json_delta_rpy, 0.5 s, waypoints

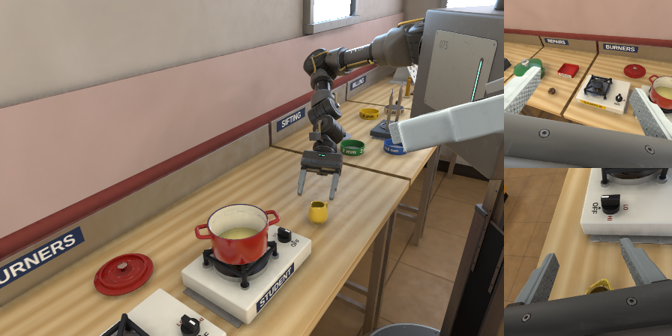R 392 -97 970, 29 76 -57, 93 -36 0, 76. L 413 447 1357, 93 -20 -31, -30 -89 -34, 110. Camera 536 711 1464, 3 -89 -45, -100 -1 -6

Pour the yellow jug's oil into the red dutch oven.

{"right": {"position": {"x": 1.9, "y": 5.9, "z": 8.0}}, "left": {"position": {"x": -0.4, "y": -0.4, "z": 0.5}, "rotation": {"roll": 0.0, "pitch": 0.0, "yaw": -0.1}}}
